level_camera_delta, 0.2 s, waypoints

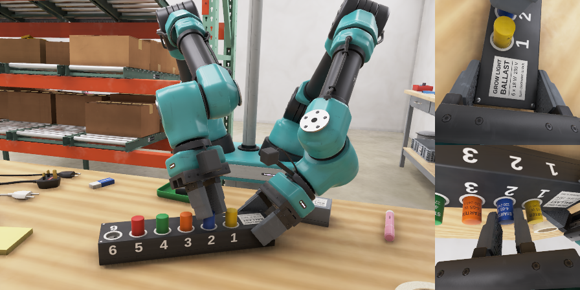R -6 248 541, 32 86 -39, 78 0 62, 19. L 76 292 579, -76 62 -19, -24 -1 97, 70. Camera 322, 1 24 97, 100 -3 0

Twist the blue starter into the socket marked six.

R499500500500481501490 L500500500501501500485
